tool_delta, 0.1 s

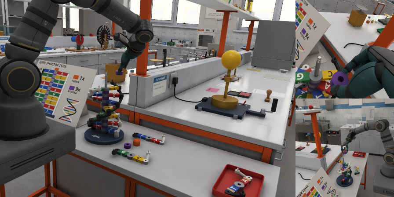R -101 181 1019, -42 91 0, 0 0 100, 12, tips 13 22 104, 13 56 105, 5 38 53. Base. Camera 487, 2 27 96, 100 -7 0

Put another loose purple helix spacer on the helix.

R543535501507501485488t501515495i502484495m500500500 B500500500
